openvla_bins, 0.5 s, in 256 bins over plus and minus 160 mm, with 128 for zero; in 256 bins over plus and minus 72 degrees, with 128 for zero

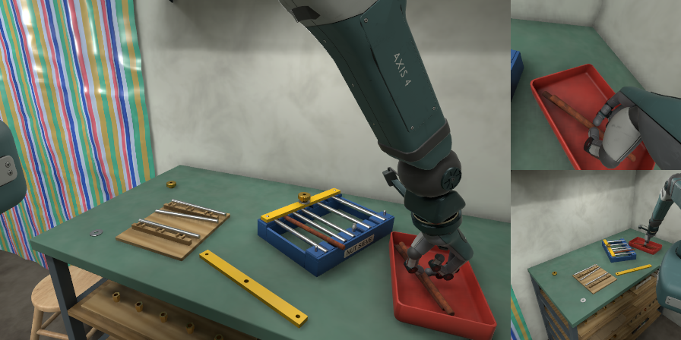R 296 190 554, -25 84 48, 97 22 11, 0, tips 17 36 107, 19 56 108, 7 44 63. Base. Camera 393, 0 -93 -36

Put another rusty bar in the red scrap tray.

128 134 131 128 128 128 0 128 127 129 128 129 129 128 128 128 128 128 128
